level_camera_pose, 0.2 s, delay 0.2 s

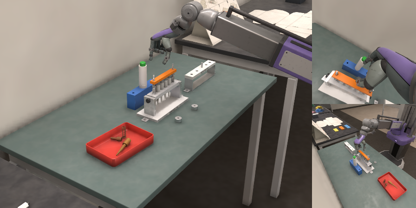R 4 620 1554, -13 98 -17, -81 -1 58, 27, tips 15 16 122, 15 79 123, 6 36 87, -9 31 79, -18 32 70. Base. Camera 824, 0 47 89, 100 0 0
R501655639487598483419499558027t500500500i500500500m500500500r500500500l500500500 B500500500

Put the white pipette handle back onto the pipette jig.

R488653648475589463418500557026l500500501
